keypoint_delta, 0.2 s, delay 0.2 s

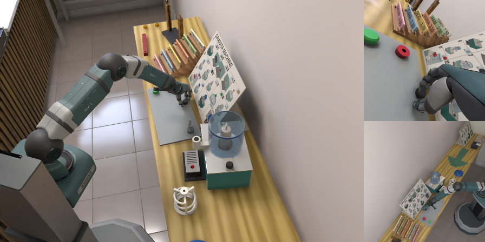R -49 1129 1167, 12 99 -6, 49 0 87, 38, tips 15 20 124, 24 73 125, 7 73 125. Base. Camera 1954, -4 74 67, 100 6 0

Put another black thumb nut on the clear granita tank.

R500500500506500510494500490t500507500i500493500m500493500 B500500500
